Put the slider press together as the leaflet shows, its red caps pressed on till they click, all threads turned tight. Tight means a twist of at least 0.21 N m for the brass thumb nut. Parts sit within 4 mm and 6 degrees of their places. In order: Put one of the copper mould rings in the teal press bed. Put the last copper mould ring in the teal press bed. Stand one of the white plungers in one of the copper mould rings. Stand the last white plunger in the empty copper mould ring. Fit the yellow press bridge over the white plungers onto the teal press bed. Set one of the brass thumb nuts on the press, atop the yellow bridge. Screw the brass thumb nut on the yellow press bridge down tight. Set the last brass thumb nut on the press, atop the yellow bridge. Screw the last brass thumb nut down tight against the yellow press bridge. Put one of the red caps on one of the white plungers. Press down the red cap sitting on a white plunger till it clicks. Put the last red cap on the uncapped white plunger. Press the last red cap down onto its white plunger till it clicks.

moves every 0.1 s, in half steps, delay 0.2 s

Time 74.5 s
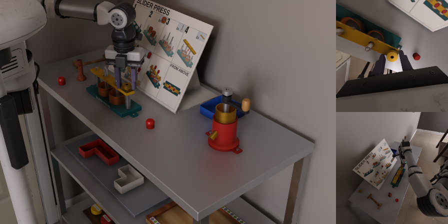C532 R463668555500600500600500500038e374611577

R500500500502408501500e502502501
R500500500500432500483
R500500500499462502500
hold
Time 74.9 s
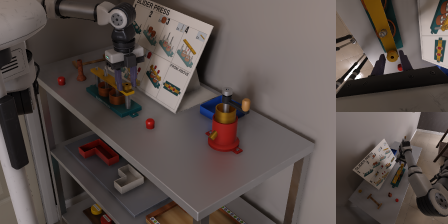C532 R463668555500600501578500562038e374610577

R500500500500498500500
hold
hold
hold
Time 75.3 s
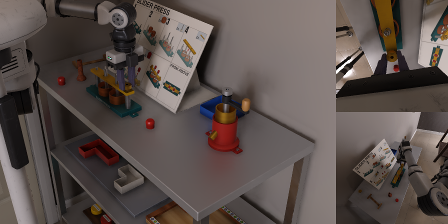C532 R463667555500600500574500567027e374609577

hold
R498500499500536500490
R498500499500572500500
R498500499499596497500
R498500499499608497500
R498500499501612498500e508554517
